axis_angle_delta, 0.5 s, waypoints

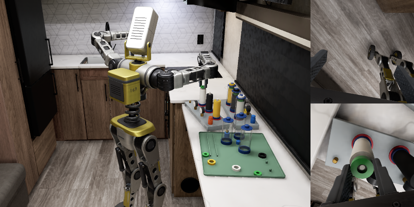R 544 -78 182, 1 0 -100, 3 -100 0, 34. L 359 395 295, 0 0 -100, 0 -100 0, 110. Base. Camera -1020 -1314 862, 62 69 -38, 74 -67 -1

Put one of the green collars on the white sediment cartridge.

right position: 0.0 -0.1 -0.9; rotation: 0.39 -0.25 -0.89 0.1; gripper: 2.5
left position: 0.0 0.0 0.0
